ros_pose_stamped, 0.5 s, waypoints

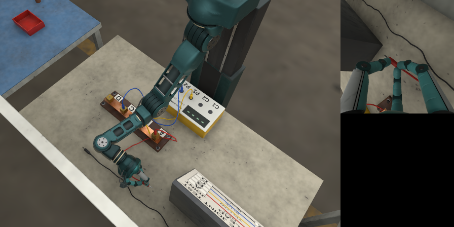R 536 139 88, -6 54 -84, 22 -82 -53, 13, tips 0 -25 152, 8 5 150, -9 5 150. Base. Camera 675 379 1228, -35 -30 -89, -70 72 4
pose: {position: {x: 0.5360, y: 0.1389, z: 0.0880}, orientation: {x: -0.953, y: -0.114, z: -0.004, w: 0.281}}
gripper: {position: 0.0129}
thumb: {thumb_x: 0.0000, thumb_y: -0.0251, thumb_z: 0.1522}
index: {index_x: 0.0080, index_y: 0.0046, index_z: 0.1499}
middle: {middle_x: -0.0086, middle_y: 0.0050, middle_z: 0.1498}
base: {forward: 0.0000, left: 0.0000, turn_left: 0.000}

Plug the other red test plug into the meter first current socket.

pose: {position: {x: 0.5813, y: 0.1390, z: 0.1691}, orientation: {x: -0.946, y: -0.135, z: -0.202, w: 0.217}}
gripper: {position: 0.0000}
thumb: {thumb_x: 0.0000, thumb_y: -0.0251, thumb_z: 0.1526}
index: {index_x: -0.0030, index_y: -0.0014, index_z: 0.1423}
middle: {middle_x: 0.0025, middle_y: -0.0011, middle_z: 0.1422}
base: {forward: 0.0000, left: 0.0000, turn_left: -0.001}
